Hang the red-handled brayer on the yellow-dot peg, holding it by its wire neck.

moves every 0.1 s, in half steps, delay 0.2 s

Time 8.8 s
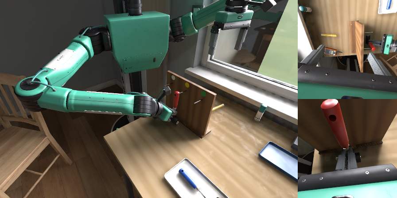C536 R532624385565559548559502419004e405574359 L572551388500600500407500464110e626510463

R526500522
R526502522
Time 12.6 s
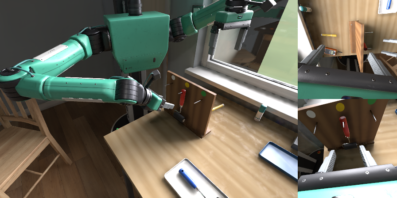C536 R520602376564559549559502419061e393564361 L572551388500600500407500464110e625510463

hold
hold
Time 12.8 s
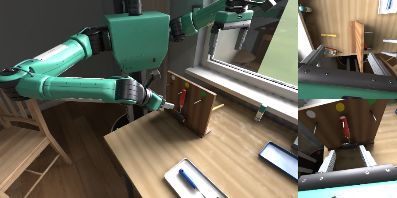C536 R520602376564559549559502419061e393564361 L572551388500600500407500464110e625510463

hold
hold
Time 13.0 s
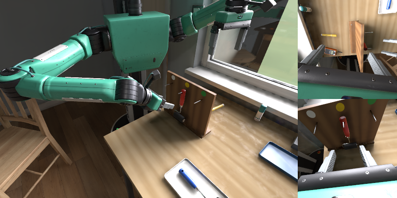C536 R520602376564559549559502419061e393564361 L572551388500600500407500464110e625510463

done
